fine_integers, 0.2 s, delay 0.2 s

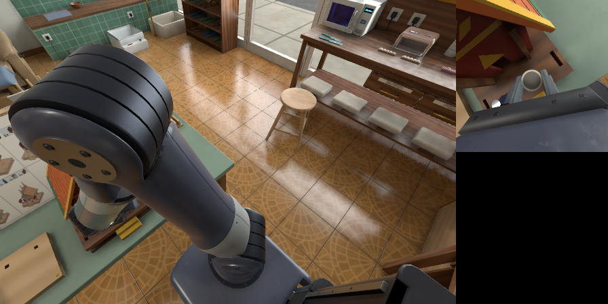R 409 153 83, 50 -19 -85, -36 -93 0, 39. Base. Camera -6 102 684, 43 -43 -79, -70 -71 0
40863,15345,8256,28827,-5307,8254,3872,0,0,0

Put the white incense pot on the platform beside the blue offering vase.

40826,15412,6701,28832,-5311,8261,32,2,-17,0
